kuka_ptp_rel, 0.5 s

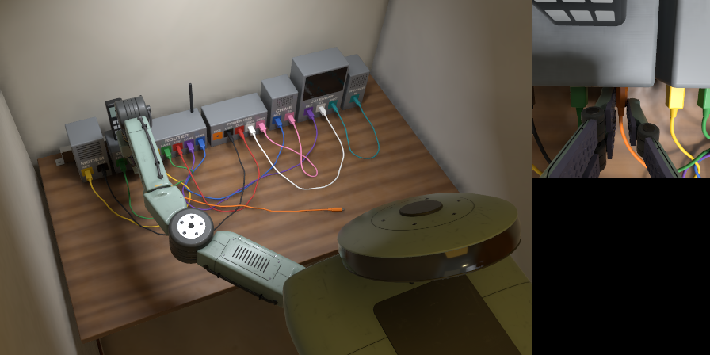R joints -49 94 87 50 -91 -86 -2, 887 277 859, 17 0 -99, 1 -100 0, 11. Torso joints 619. Base. Camera -150 410 2123, 54 -28 -79, -39 -92 6

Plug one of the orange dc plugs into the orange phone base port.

PTP_REL {A1 -0.25, A2 0.93, A3 1.79, A4 0.19, A5 -2.18, A6 1.07, A7 -0.02}
GRIP(25.6)
